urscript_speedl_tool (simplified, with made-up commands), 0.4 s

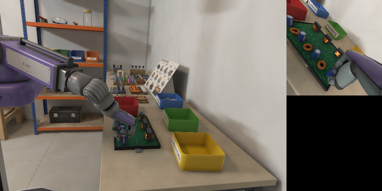R -52 375 668, 0 100 0, 91 0 42, 6, tips 15 29 122, 16 63 122, 6 37 86, -9 31 79, -18 32 70. Base. Camera 417, 2 28 96, 100 -6 0

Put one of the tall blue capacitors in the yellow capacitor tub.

speedl(in_tool([0.000, 0.000, 0.000, 0.00, 0.00, 0.00]), a=5)
rq_move(255)
set_thumb([0.009, 0.067, -0.030])
set_index([0.010, -0.060, -0.023])
set_middle([0.000, -0.005, -0.009])
set_ring([0.000, -0.002, -0.008])
set_little([0.001, -0.004, -0.007])
set_base([0.000, 0.000, 0.000])
